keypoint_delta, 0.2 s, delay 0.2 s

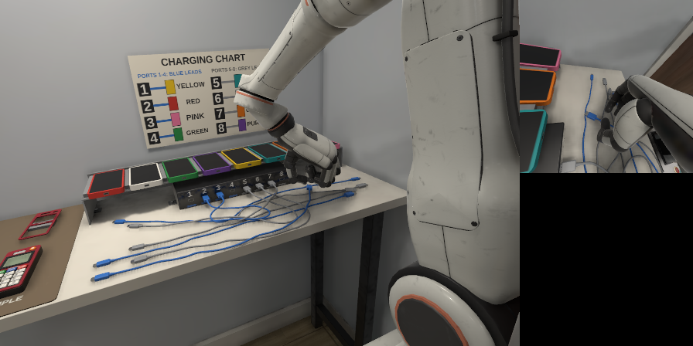R 116 314 714, -3 96 27, 99 6 -10, 4, tips 24 48 155, 25 86 157, 9 62 105, -14 57 94, -30 55 84. Base. Camera 343, -2 36 93, 100 7 0

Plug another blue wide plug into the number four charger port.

R497513504498499500507499499i500500500m500500500r500500500l500500500
